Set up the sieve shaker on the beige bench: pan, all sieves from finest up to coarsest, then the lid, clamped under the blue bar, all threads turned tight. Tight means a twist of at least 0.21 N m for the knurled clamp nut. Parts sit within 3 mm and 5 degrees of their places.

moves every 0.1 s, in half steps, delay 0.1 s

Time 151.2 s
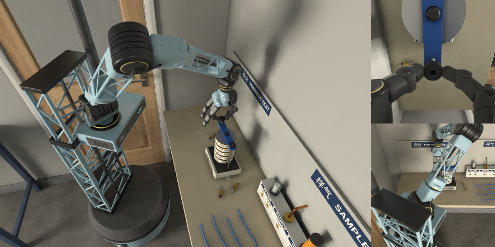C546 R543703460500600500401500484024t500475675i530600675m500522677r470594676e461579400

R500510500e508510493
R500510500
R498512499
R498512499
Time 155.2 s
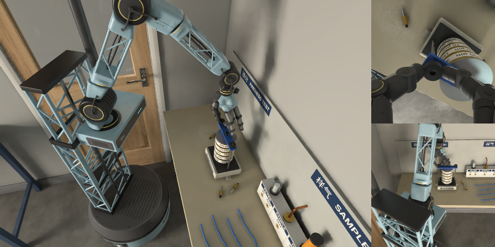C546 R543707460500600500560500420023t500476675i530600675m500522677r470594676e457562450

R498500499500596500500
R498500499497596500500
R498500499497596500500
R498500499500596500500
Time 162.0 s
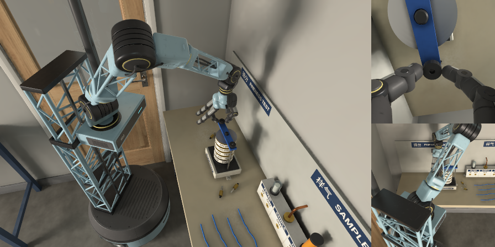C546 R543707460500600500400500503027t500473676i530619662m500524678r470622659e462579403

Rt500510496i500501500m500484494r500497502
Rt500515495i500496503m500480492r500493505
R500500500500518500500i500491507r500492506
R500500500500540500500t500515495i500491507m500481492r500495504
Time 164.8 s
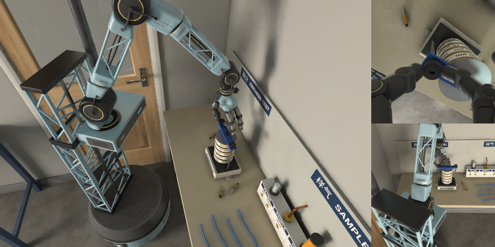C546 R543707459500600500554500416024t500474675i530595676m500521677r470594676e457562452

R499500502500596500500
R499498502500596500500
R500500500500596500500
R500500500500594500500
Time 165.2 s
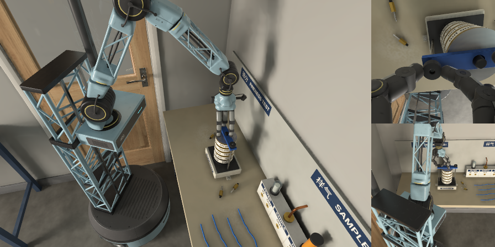C546 R543707460500600500495500400024t500474675i530595676m500521677r470594676e456562456

R500498500499594502500
R500498500497594500500
R500500500498596499500
R500500500498598499500e499502524
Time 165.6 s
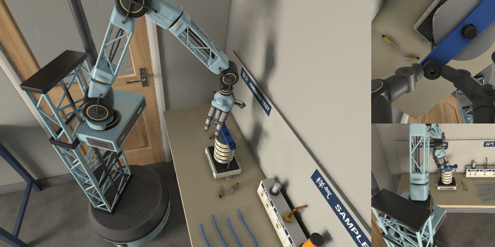C546 R543707460499600500433500426024t500474675i530595676m500521677r470594676e456562463

R500500500500598500500
R500498500500578500500
R500498500500542500500
hold
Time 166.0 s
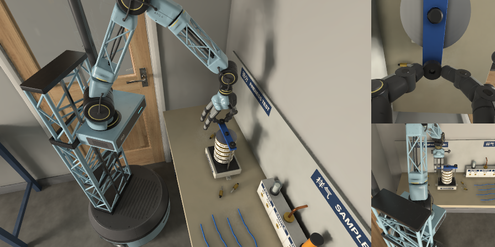C546 R543707460500600500401500483024t500474675i530595676m500521677r470594676e456563468

hold
Rt500511497m500483494
R500498497500498500500t500504499m500494498
R500498497500496500500t500499500m500501500
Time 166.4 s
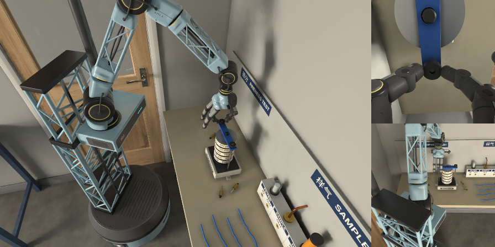C546 R543707460500600500401500488024t500474676i530595676m500521678r470594676e456563469

R498500499500490500500
R498500499500472500500t500499500
R498500499500452500500t500499500m500501500
R501500498500430500500t500497500i500502499m500503500r500502499
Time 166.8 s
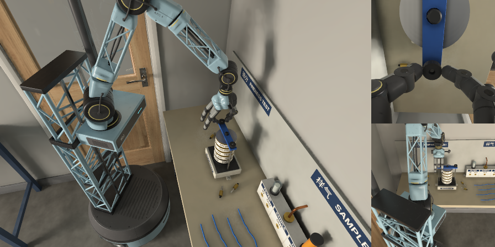C546 R543707460500600500403500475027t500472676i530595676m500523678r470594676e456563468

R500500500500414500500t500495500i500510495m500506500r500510495
R501500498500406500500i500519489m500506500r500520489
R500500500500404500500t500498500i500520488
R501500498502402501500i500519487r500515490
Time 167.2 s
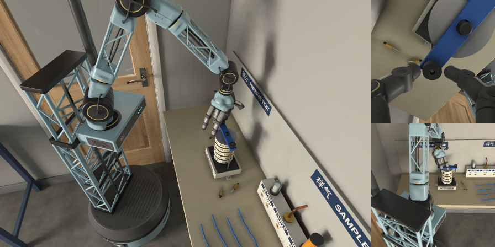C546 R543707460500600499436499423037t500468676i530607670m500528678r470607669e456562463

R500500500502402501500i500513491r500512491
R501500498502404501500i500508493r500510493
R500498500501406498500i500504496r500507495
R500498500501404498500i500502498r500504497
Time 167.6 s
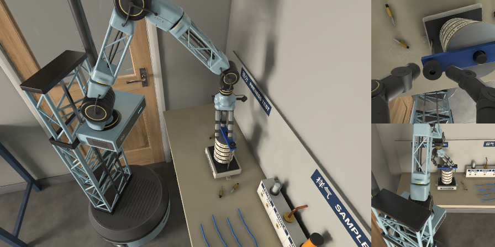C546 R543707460499600500502500400038t500468676i530622659m500529678r470622659e457562457

R500500500502404501500
R500500500502404501500
R503500500500404500500
R500500500500404500500e501504463
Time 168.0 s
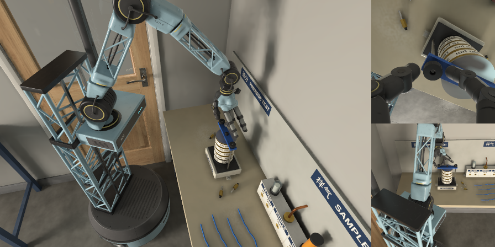C546 R544707460500600500566500425038t500468676i530624657m500529678r470625657e457562451

R500500500502404501500
R500500500502404501500
R500500500502404501500
R499500502500406500500
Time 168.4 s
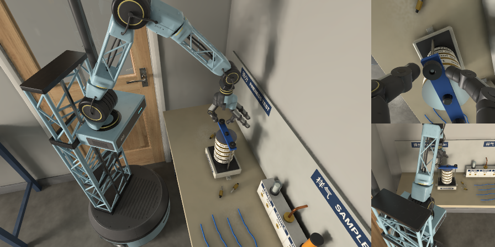C546 R544707460500600500599500486038t500468676i530624657m500529678r470625657e457563444

R500500500500406500500
R499500502502404501500
R499500502502404501500
R500500500502404501500
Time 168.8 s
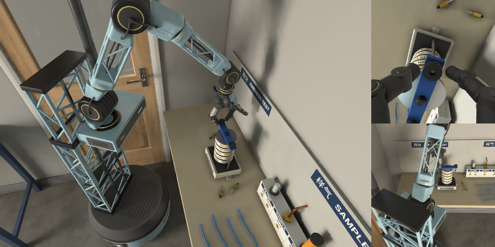C546 R544707460500600500580500560038t500468676i530624657m500529678r470625657e458565436

R500500500500404500500
R500500500500404500500
R499500502502404501500
R497500500502402501500e504514450
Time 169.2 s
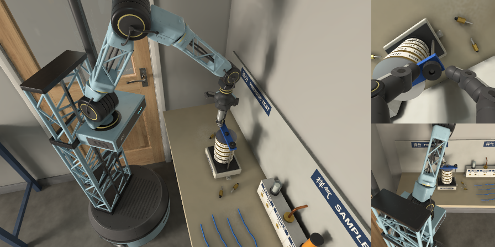C546 R543707460500600499530501595038t500468676i530624657m500529678r470625657e458566430

R498500499502402501500
R498500499500400500500
R500502500500400500500
R500500500503400500500
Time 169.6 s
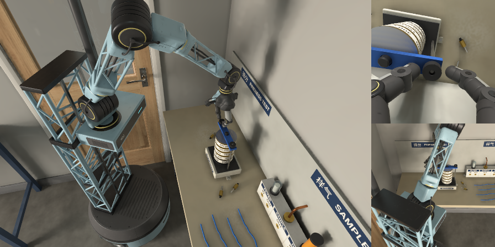C546 R543707460500600499451501587038t500468676i530624657m500529678r470625657e460570418

R498500499502400501500
R498500499500400500500
R500500500500400500500
R500502500502402501500e510536442
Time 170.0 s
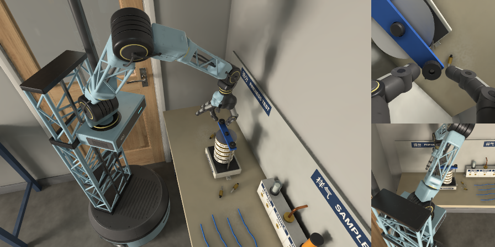C546 R543707460500600499405500532038t500468676i530624657m500529678r470625657e461575408

R501500498502434501500
R500500500500472500500
hold
hold
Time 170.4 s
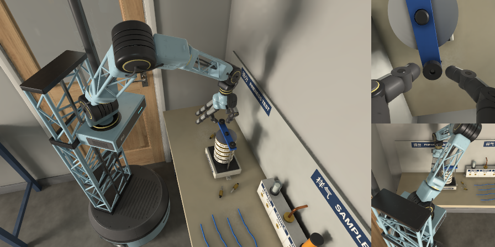C546 R543707460500600500400500502038t500468676i530624657m500529678r470625657e462579402

hold
hold
R500500500t500503500m500498500
Rt500506500m500494500
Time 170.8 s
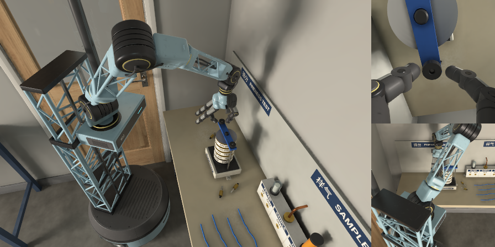C546 R543707460500600500400500502038t500468676i530624657m500529678r470625657e462579403

Rt500510500m500491500
Rt500505500m500495500
Rt500499500m500495500
Rt500503499m500497499
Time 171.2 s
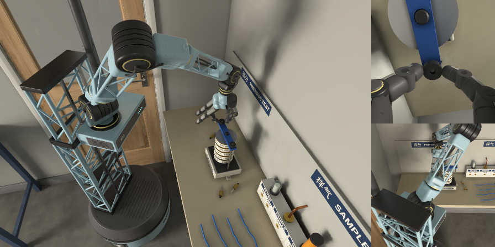C546 R543707460500600500400500502028t500472676i530624657m500523678r470625657e462579402

Rt500509497i500495504m500489496r500497503
Rt500515495i500493506m500482493r500493506
R500500500500508500500t500516495i500492506m500479492r500491508
R500500500500530500500t500516495i500492506r500492507
R497498500500554500500i500492506r500492506
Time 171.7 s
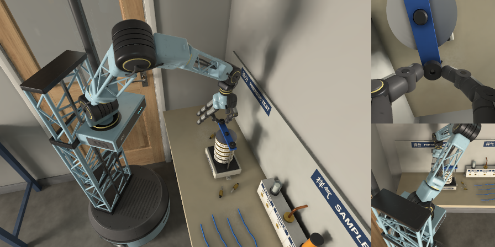C546 R543707460500600500400500507024t500474676i530617663m500521677r470618663e462579403

R497498500500578500500i500492505r500492506
R499498502500594500500t500515495i500492505r500494504
R500500500500602500500i500492505
R498500499498602499500i500492505
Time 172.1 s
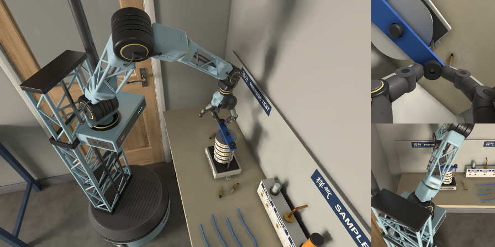C546 R543707460500600500420500561024t500474676i530608669m500521677r470608670e461574411

R498498499498602499500i500492504r500497502
R498498499500602500500i500492504r500496503
R500500500500602500500i500492504e496484540
R499498502499600502500r500499500
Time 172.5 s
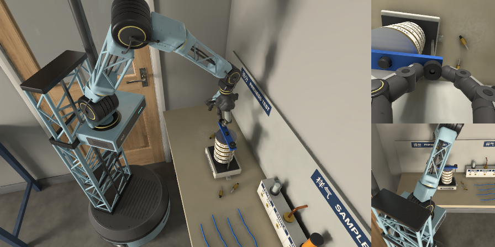C546 R544707460500600500482500598024t500474676i530599674m500521677r470606672e459569422

R499498502499600502500r500502498
R499500502500598500500
R497498500498598499500
R497498500498598499500
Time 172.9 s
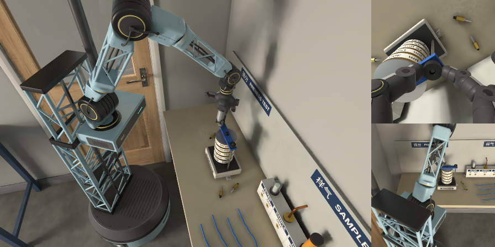C546 R544707460500600500558500581024t500475676i530594676m500521678r470602674e458565432

R500498500500598500500
R500498500500598500500
R500500500499598502500
R499498502497598500500
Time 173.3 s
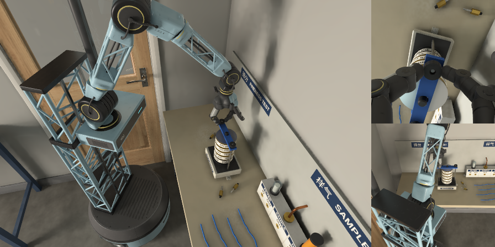C546 R544708460500600500597500524024t500475676i530594676m500521678r470602674e458564440

R499498502498596499500
R500498500500596500500
R500498500500598500500
R500498500500598500500e497498526
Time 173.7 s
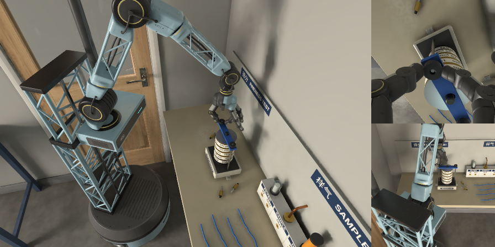C546 R544708460500600500593501463024t500475676i530594676m500521678r470602674e457563445

R500498500498596499500
R500498500498596499500
R502498501500598500500
R500498500500598500500
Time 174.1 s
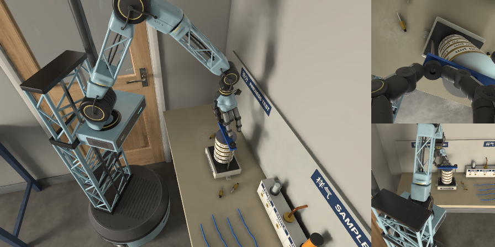C546 R543708460500600500538500408024t500475676i530594676m500522678r470602674e457562453

R500498500500596500500
R500498500498596499500
R500498500500596500500
R500498500500598500500
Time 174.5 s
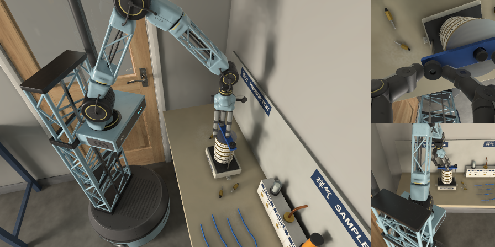C546 R543708460500600500478500403024t500475676i530594676m500521678r470602674e456562458

R500498500499598502500
R500498500497596500500e500500526
R500498500498596499500
R498498499500598500500
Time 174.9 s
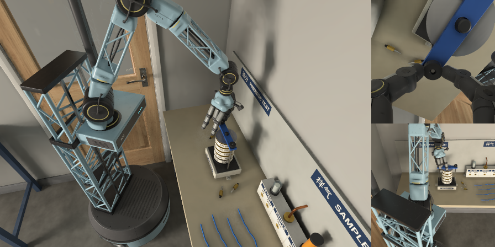C546 R543708460500600500420500440023t500475676i530594676m500522678r470602674e456563464

R500498500500590500500
R500498500500558500500
R498498499
hold
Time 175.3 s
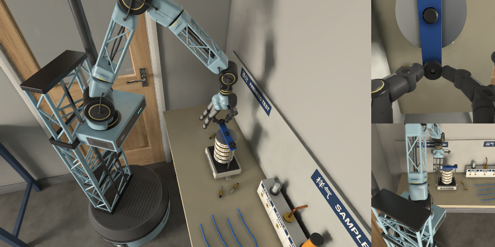C546 R543708460500600500401500489023t500475676i530594676m500522678r470602674e456563469

hold
Rt500507498m500489497r500503498
Rt500501500m500499500r500501500
R498496499500496500500t500499500m500501500
R498496499500490500500
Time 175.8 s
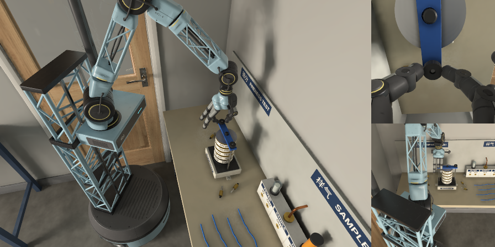C546 R543708460500600500401500488026t500474676i530594676m500523678r470601675e456563469

R498498499500472500500t500500499m500501499
R500498500500452500500t500499499i500502499m500501499
R500500500500430500500t500496500i500507497m500505500r500505497
R500500497500414500500t500494499i500518490m500506500r500513491
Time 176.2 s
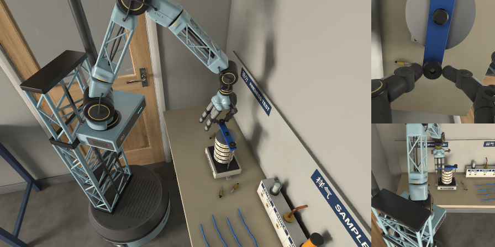C546 R543707460500600500407500463029t500472676i530595676m500524678r470602674e456563467

R500500497500406500500t500496500i500520488r500515489
R501500498500404500500t500498500i500518488r500510492
R500500500502404501500i500513490r500511491
R500500500502404501500i500510493r500509493
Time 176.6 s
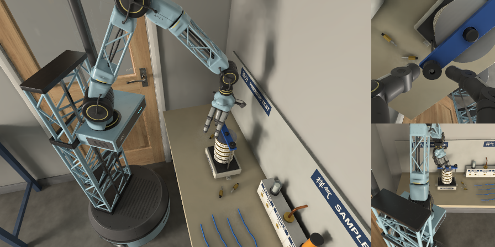C546 R543707460500600499451499413039t500468676i530616664m500530678r470616664e456562462

R501498498502404501500i500507495r500508494
R500498500501404498500i500504497
R500500500501404498500
R500500500502404501500
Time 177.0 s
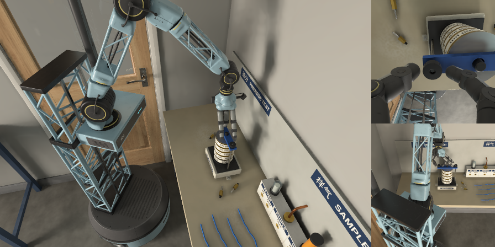C546 R543707460500600500519500402039t500468676i530624658m500530678r470624658e456562456

R501500498502404501500i500502498r500501499
R501500498500404500500
R500500500500404500500e500504464
R499500502502404501500
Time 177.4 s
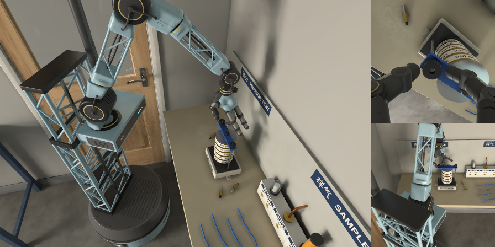C546 R544707459500600499578500438039t500468676i530622659m500530678r470623658e457562450

R500500500502404501500
R500500500502404501500
R499500502500404500500r500502498
R500500500500404500500
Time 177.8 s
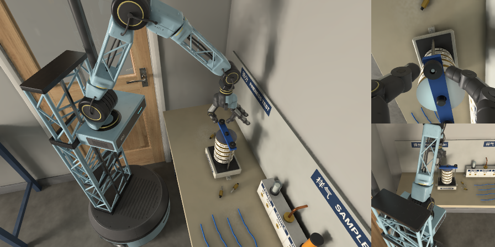C546 R544707460500600500599500512039t500468676i530622659m500530678r470623658e457564441

R500500500502404501500
R500500500502406501500
R500500500502406501500
R499500502500404500500
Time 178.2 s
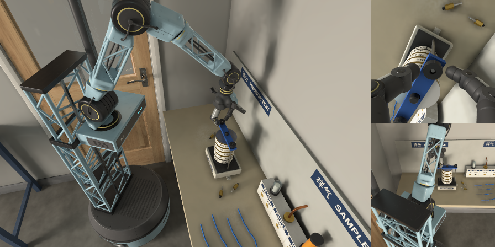C546 R544707460500600500574500567039t500468676i530622659m500530678r470623659e458565436

R499500502500404500500e503510457
R498500499502404501500
R500500497502402501500
R498500499500400500500
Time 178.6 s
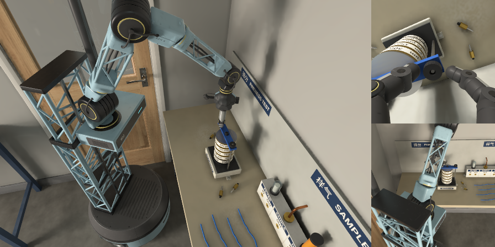C546 R543707460499600500513500599039t500468676i530623659m500530678r470623659e459567427

R499500502500400500500
R497500500502400501500
R500500497502400501500
R498502499502400501500
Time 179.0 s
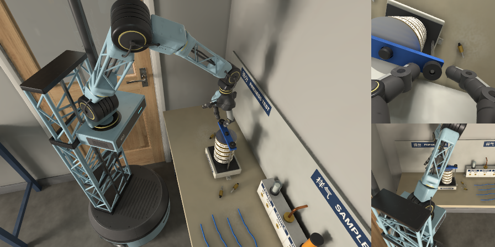C546 R543707460500600500443500582039t500468676i530623659m500530678r470623659e459570418

R500500500500400500500
R500500500501400498500
R500500500503404500500e509534441
R498500499502434501500
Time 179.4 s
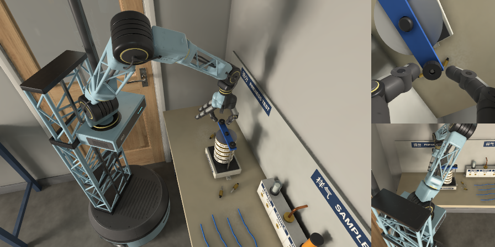C546 R543707460500600500401500515039t500468676i530623659m500530678r470623659e461577405

R501502498500472500500
hold
hold
Rt500501500i500502498r500502498
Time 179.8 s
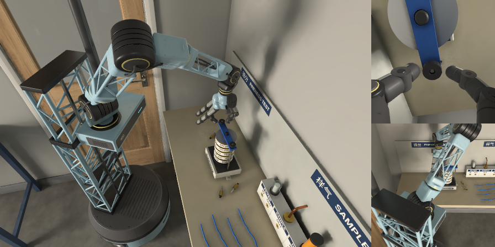C546 R543707460500600500400500502039t500468676i530623659m500530678r470623659e462579402

Rt500505500m500496500
Rt500508500m500493500
Rm500490500
Rt500503499i500502498m500495499r500502498
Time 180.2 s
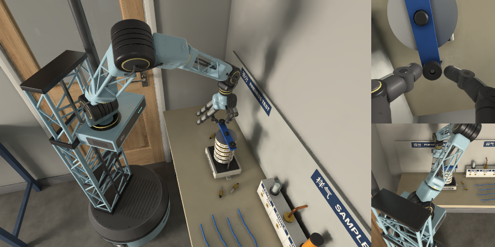C546 R543707460500600500400500503030t500472676i530622660m500526678r470622659e462578402

Rt500507498i500499500m500490497r500499501
Rt500512495i500496504m500484493r500495504
Rt500514495i500493505m500482493r500492506
Rt500515495i500493505m500481493r500491507
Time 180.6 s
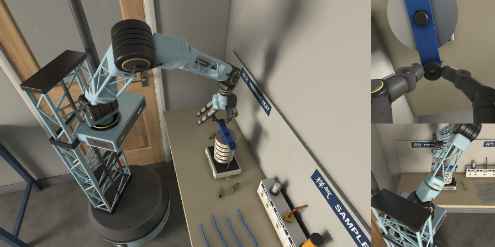C546 R543707459500600500400500503023t500475675i530616664m500521677r470617664e462579402

R498498499500518500500i500492506r500492506
R499498502500540500500i500492505r500492505
R499498502500566500500i500492505r500495503
R499498502499588502500i500497502r500496503
